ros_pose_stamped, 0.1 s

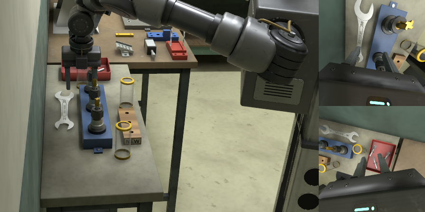R 651 -220 179, 30 30 -90, 71 -71 0, 34. L 600 32 97, 2 -5 -100, -95 -32 -1, 64. Base. Camera 210 1352 786, 10 -87 -48, -99 -15 7
right_pose: {position: {x: 0.6510, y: -0.2201, z: 0.1789}, orientation: {x: -0.901, y: -0.374, z: -0.202, w: 0.083}}
right_gripper: {position: 0.0337}
left_pose: {position: {x: 0.5997, y: 0.0320, z: 0.0972}, orientation: {x: 0.811, y: -0.585, z: 0.025, w: 0.014}}
left_gripper: {position: 0.0643}
base: {forward: 0.0000, left: 0.0000, turn_left: 0.000}

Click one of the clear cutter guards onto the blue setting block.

right_pose: {position: {x: 0.6511, y: -0.2207, z: 0.1788}, orientation: {x: -0.901, y: -0.374, z: -0.202, w: 0.083}}
left_pose: {position: {x: 0.5522, y: 0.0046, z: 0.1120}, orientation: {x: 0.811, y: -0.585, z: 0.015, w: 0.007}}
base: {forward: 0.0001, left: 0.0000, turn_left: 0.000}
